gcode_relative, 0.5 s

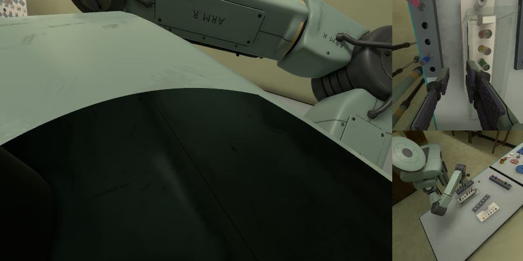R 239 365 183, 0 1 -100, 89 45 1, 28. Base. Head 60 49. Camera 195 67 476, 33 57 -76, 87 -50 0

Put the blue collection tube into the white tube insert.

G91 G1 X-66.2 Y-36.4 Z-44.0 A-0.3 B0.3 C2.4 S28.4
